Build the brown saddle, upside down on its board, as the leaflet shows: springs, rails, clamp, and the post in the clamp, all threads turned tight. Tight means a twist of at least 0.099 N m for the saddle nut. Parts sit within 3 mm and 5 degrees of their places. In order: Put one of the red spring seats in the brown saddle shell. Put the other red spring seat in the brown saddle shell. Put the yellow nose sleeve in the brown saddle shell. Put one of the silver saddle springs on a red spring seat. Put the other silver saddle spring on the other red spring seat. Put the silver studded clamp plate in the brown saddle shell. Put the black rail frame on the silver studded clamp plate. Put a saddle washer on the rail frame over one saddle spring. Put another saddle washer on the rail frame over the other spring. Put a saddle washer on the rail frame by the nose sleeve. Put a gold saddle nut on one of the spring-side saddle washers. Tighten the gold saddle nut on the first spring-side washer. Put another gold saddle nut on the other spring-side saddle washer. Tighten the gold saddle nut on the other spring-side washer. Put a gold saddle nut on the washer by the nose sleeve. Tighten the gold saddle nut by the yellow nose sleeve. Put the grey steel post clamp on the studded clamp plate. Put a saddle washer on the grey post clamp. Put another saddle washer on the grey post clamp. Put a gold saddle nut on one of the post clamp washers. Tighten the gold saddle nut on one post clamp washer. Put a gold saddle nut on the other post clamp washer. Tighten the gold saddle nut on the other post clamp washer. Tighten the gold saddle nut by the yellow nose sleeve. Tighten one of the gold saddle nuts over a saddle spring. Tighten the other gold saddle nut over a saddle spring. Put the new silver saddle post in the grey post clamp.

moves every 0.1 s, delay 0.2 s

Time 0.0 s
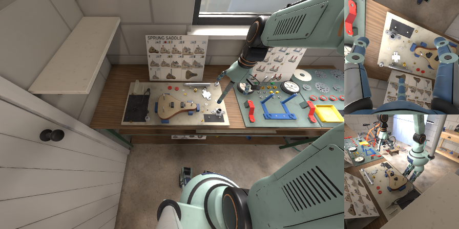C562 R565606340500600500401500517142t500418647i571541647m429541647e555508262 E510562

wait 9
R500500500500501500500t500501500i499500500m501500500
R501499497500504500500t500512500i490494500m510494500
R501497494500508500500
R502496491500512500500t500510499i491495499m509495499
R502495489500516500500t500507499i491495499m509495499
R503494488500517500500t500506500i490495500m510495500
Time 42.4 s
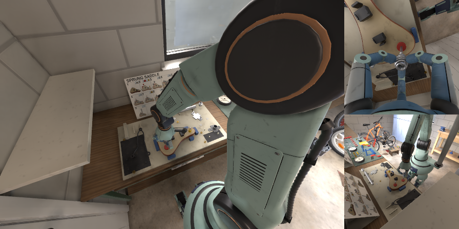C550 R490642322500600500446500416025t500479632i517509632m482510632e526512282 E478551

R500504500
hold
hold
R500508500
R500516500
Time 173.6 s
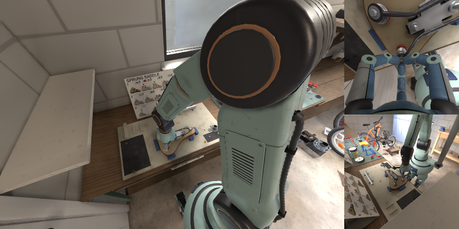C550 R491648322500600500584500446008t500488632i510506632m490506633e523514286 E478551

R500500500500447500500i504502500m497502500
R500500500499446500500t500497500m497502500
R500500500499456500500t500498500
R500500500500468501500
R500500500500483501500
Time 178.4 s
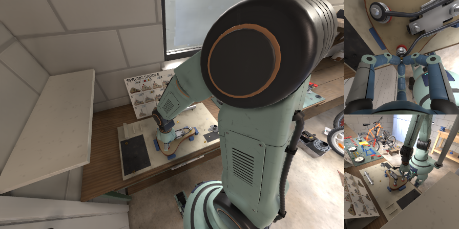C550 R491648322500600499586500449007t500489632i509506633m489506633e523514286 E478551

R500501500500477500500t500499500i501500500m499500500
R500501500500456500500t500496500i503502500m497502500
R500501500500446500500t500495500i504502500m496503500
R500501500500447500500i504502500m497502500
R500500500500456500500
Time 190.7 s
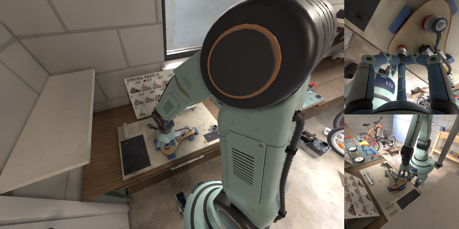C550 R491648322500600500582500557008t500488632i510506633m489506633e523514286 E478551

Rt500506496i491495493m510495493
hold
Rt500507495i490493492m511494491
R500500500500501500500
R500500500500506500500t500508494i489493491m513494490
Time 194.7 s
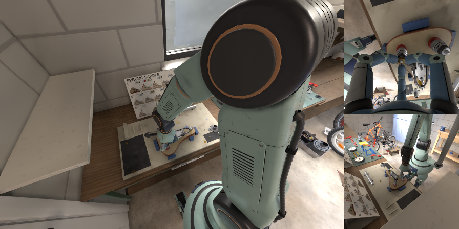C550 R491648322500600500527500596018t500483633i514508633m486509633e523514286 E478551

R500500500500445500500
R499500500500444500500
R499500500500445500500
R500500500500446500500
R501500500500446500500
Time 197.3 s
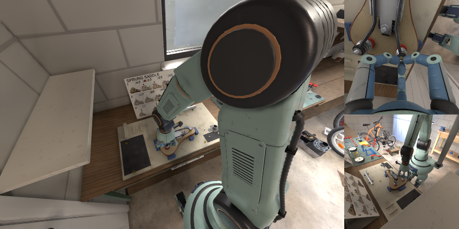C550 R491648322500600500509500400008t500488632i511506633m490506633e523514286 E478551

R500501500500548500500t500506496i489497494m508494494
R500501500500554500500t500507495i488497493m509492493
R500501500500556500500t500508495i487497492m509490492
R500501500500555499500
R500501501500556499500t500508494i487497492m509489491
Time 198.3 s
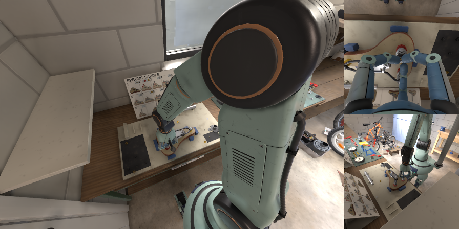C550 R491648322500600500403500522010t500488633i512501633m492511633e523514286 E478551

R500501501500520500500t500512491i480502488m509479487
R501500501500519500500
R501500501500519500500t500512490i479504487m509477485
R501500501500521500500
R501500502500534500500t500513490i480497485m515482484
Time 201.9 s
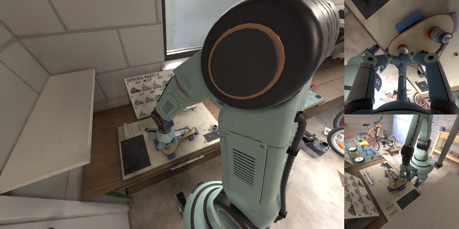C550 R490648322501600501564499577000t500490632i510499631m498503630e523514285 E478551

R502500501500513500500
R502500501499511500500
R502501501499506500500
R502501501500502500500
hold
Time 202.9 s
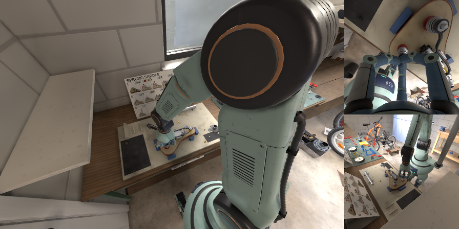C550 R490648322500600500582499558000t500490632i510499631m498503630e523514285 E478551

R500500500500500500500
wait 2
Ri495504499
R500500500500500500500
hold
Rt500502499
hold
Ri496502499
R502501500t500501499i498503499m499499500
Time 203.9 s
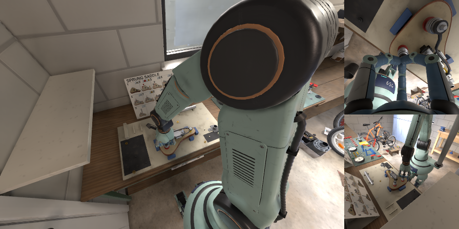C550 R489647322500600501582499557000t500490632i509501631m497503631e523514285 E478551

R504501500500499500500t500496500i502506501m494502501
R504502500t500492500i507509501m488505502
R502503501t500492500i508509502m488505502
Ri508507502m492504501
Rt500498500i503503501
R500500500t500501500i501501500m500501500
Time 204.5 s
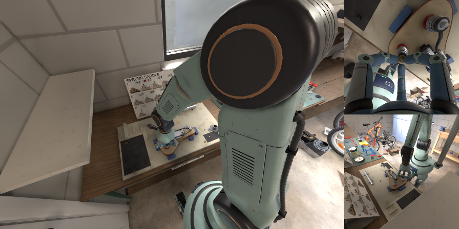C550 R491648322500600500582499558018t500483632i515509632m486507632e523514286 E478551

Rt500505500i497498500m504498500
hold
Rt500504500i497498500m504498500
Rt500503500i497498500m504498500
Rt500503500i497498500m504498500
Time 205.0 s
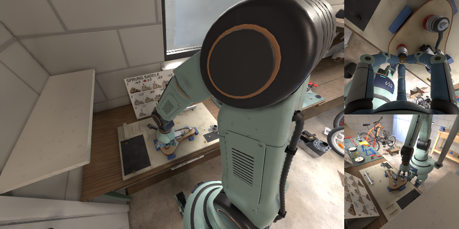C550 R491648322500600501581499558014t500486632i515509632m488507633e523514286 E478551

Rt500504500i496497500m504498500
Rt500499500i496497500m504497500
Rt500500499i499499499m501499499
Rt500506495i492495493m508495493
Rt500511492i486492488m514493487
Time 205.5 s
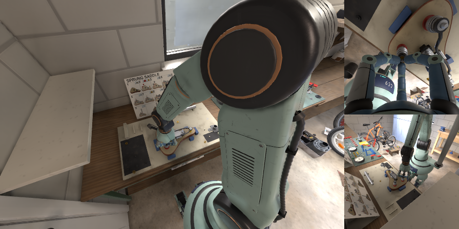C550 R491648322500600501581499558009t500488633i512507634m491505634e523514286 E478551

Rt500514490i483490485m517491484
hold
Rt500513491m517490484
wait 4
R500500500500505500500
R500500500500510500500
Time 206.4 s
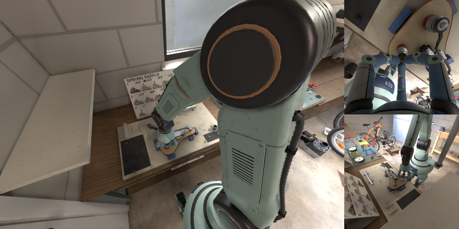C550 R491648322500600500582499558008t500488632i512507633m491505633e523514286 E478551

R500500500500513500500
R500500500500513500500
R500500500500513500500
R500500500500513500500i481492485
R500500501500513500500
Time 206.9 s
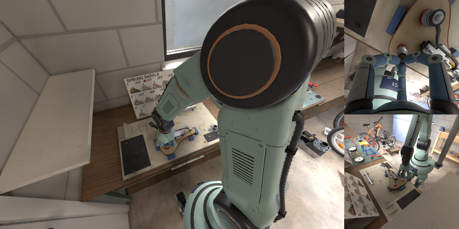C550 R491648322500600500591500542008t500488632i513506633m493506633e523514286 E478551

R500500501500513500500
R500500501500513500500
R500500500500513500500
R500500500500510500500i480493485m514488485
R501500501500507499500
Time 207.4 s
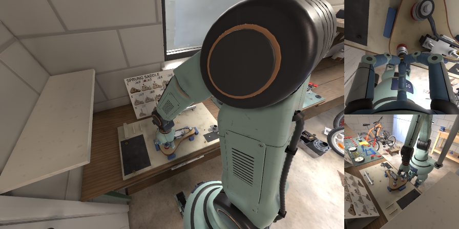C550 R491648322500600500598500519008t500488633i513505633m493506633e523514286 E478551

R501500501500505499500
R501500500499504500500
R501500500499505500500i480494485
R501501500500505500500
R501501500500505500500
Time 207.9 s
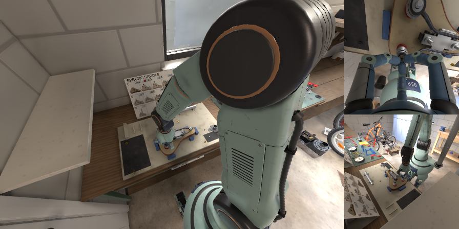C550 R490648322501600500600499507008t500488633i513505633m493506633e523514286 E478551

R501500501500505500500
R501500501500505500500i479495484m514487484
R501501500500505500500
R501500500500505500500
R501500500500505500500
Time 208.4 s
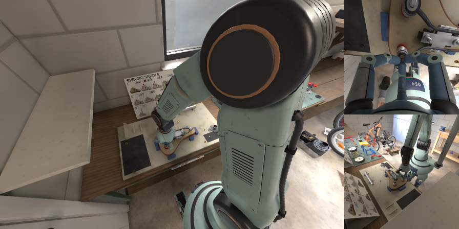C550 R490648322500600500600500499008t500488633i513505633m493506633e523514286 E478551

R501500500500505500500
R501500500500505499500
R501500500499505499500i479496484m513486484
R501501500499505500500
R501501500500506500500
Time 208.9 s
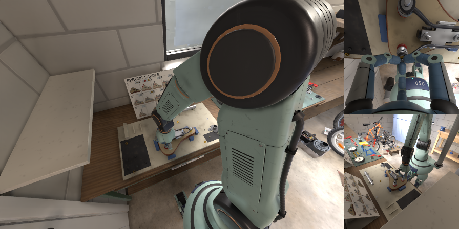C550 R490648322500600500600500491008t500488633i513505633m493506633e523514286 E478551

R502500500500506500500
R502500500500505500500
R501501500500505500500
R501501500500505500500
R501501500500505500500
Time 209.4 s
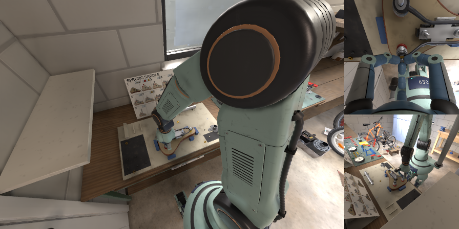C550 R490648322500600500598500482008t500488633i512506633m492505633e523514286 E478551

R501501500500505500500
R501501500500505499500
R502501500499505499500
R502501500499505500500i479495484m513485484
R502501500500506500500
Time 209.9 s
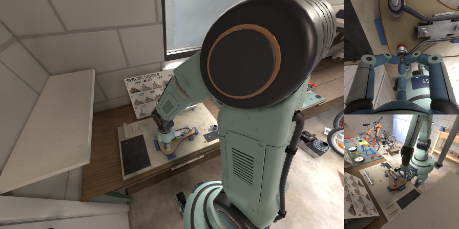C550 R490648322500600500597500474008t500488633i513507633m492505633e523514286 E478551

R500500500500500500500
hold
hold
hold
hold
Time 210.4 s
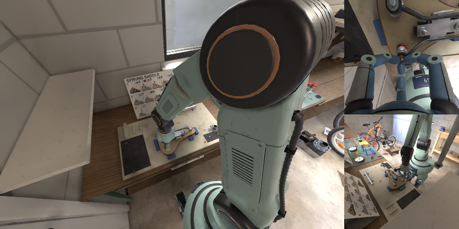C550 R490648322500600500596500471008t500487633i512507633m491504633e523514286 E478551

Ri481493485m514489485
Rt500507496i490497494m507493494
Rt500499500i500500501m500500501
Rt500497500i502501500m498501500
Rt500495500i504503500m496502500
hold
Rt500498500i501501500m495503500
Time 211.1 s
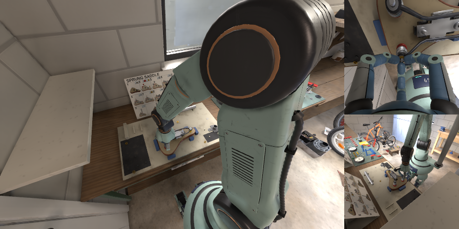C550 R490648322500600500596500471010t500486633i513507633m491504633e523514286 E478551

hold
Rm498502500
hold
hold
R501492502500499500500
R502485506500498500500t500498500i502501500m498502500
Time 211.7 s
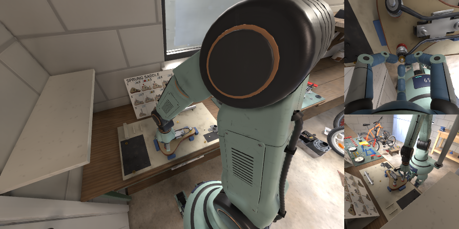C550 R490648322500600500596500471018t500483633i515509633m486508633e523514286 E478551

R506488516500494500500
R509498526500489500500
R512506536500486500500t500500499
R515511543500483500500
R516513547500481500500
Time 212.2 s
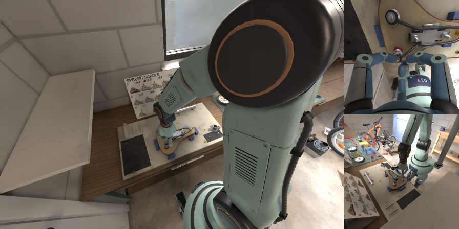C550 R493644328500600499598500480022t500481633i516510633m484510633e525514286 E478551

R516513546501482500500
R516513547501481500500
R516513547501481500500
R516514547501481500500
R515516544501482500500
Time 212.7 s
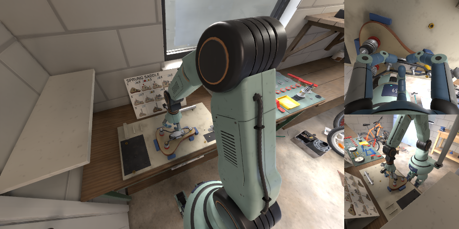C550 R501650353500600499599500514022t500481632i517510633m484510633e524522302 E478551

R512523535501486500500
R509530526501489500500
R505528513501494500500
R502523505
R500512501
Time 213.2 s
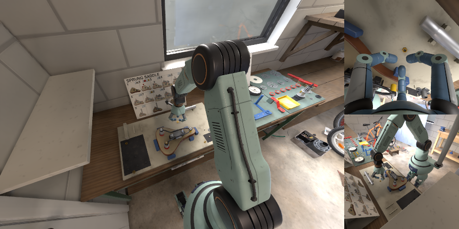C550 R508661374500600499591500542022t500481632i517510633m484510633e525536318 E478551

hold
hold
hold
R500504500
R500509500
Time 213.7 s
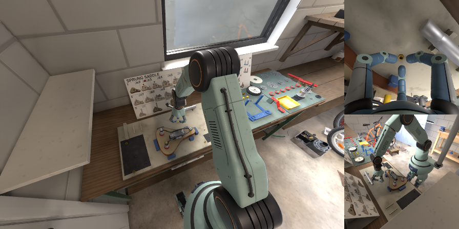C550 R509668375500600500590500544022t500481632i517510633m484510633e524539321 E478551

R500509500
R500507500
hold
R500501500
Rt500505500i495497499m505497499
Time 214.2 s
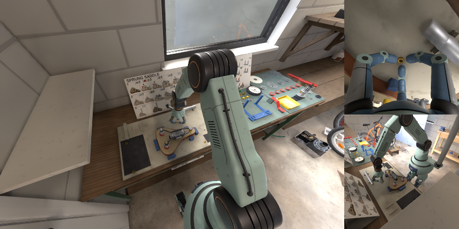C550 R509671375500600500590500544022t500481632i517510633m484510633e524542323 E478551

hold
Rm504497500
Rt500504500i496497500m504497500
Rt500504500i496498500m504497500
Rt500504500i496498500m504497500
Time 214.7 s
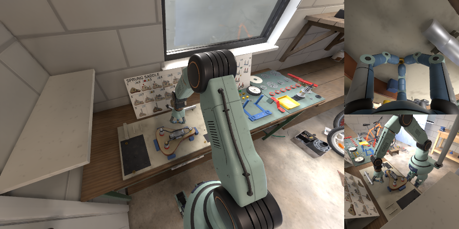C550 R509671375500600500590500544012t500486632i512507632m488507632e524542323 E478551

R500501500t500499500i496498500m500500499
Rt500501499i499499500m502499499
Rt500503498i497498497m504497497
hold
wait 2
R500495499500497500500
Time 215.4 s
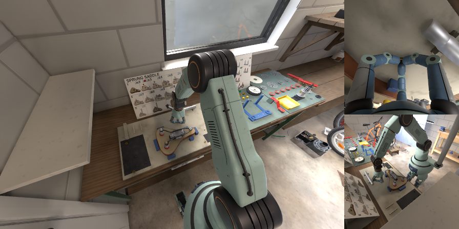C550 R509671375500600500590500544007t500488633i509505633m490506633e524542323 E478551

R499489498500493500500
R497489497500486500500
R495492495500478500500
R493492492500468500500
R492492490500461500500
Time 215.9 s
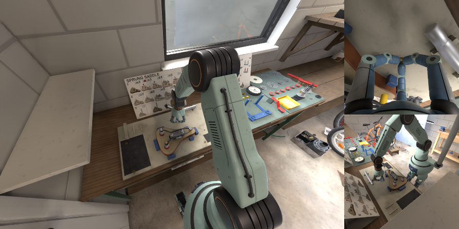C550 R508667374500600500582500557007t500488633i509505633m490506633e524539321 E478551

R491491490499457500500
R491490490499456501500
R491490489499455501500
R491489489500455500500
R491490490500456500500
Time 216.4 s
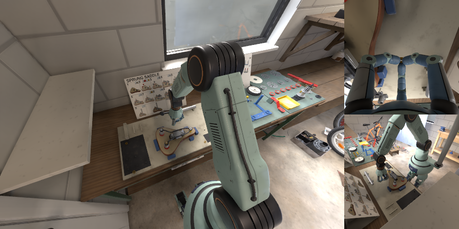C550 R504663369500600500528500596007t500488633i509505633m490506633e523535317 E478551

R491490489500455500500
R491490489499455500500
R491490490499455500500
R491490489500455500500
R491490489500456500500
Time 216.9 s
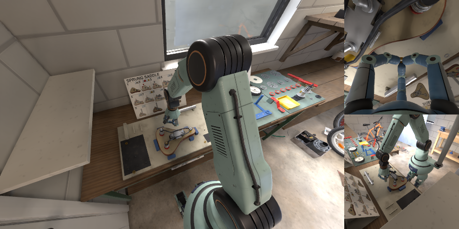C550 R498657363500600500439500579007t500488633i509505633m490506633e521530311 E478551

R490490490499456500500
R491490489499454500500
R491490489500455501500
R491490489500455501500
R491490490500455500500
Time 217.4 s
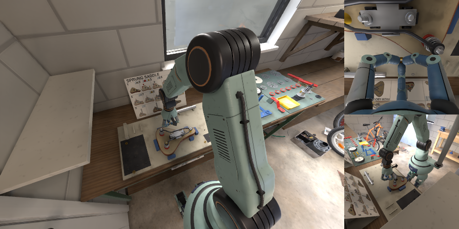C550 R494651357500600500400500507007t500488633i509505633m490506633e520526305 E478551

R491490489499454500500
R491490489499455500500
R491490489500455500500
R490490489500455501500
R490490490500455501500
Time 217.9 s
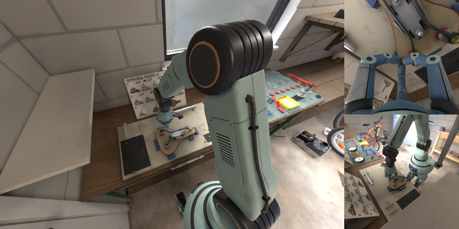C550 R489646351500600500429500429007t500488633i509505632m490506633e520522300 E478551

R491490490500457500500
R493492491499461500500
R494493492499468500500
R495496494500475500500
R497502496500484500500
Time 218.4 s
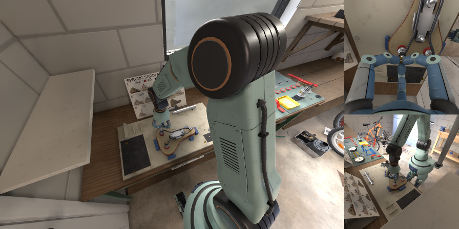C550 R484641346500600499500499400007t500488633i509505632m490506633e520519295 E478551

R499508498500493501500
R499507500500498501500m503498498
R500503500500499500500
R500500500
hold
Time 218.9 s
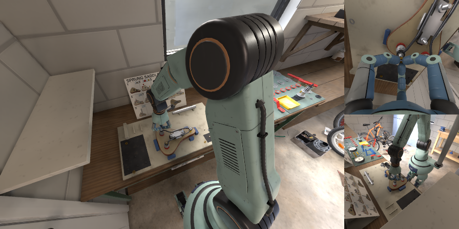C550 R483643344500600500521500402007t500488633i509505632m490506633e519519295 E478551

hold
R500502500
R500505500
R500506500
R500506500
R500506500
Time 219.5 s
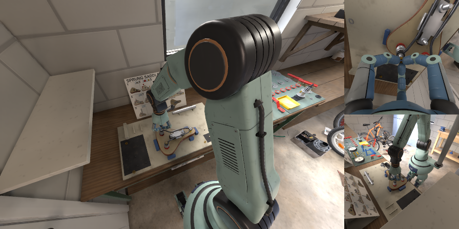C550 R483643344500600500521500402007t500488633i509505632m490506633e519520295 E478551

R500506500
R500505500
R500500500
hold
hold
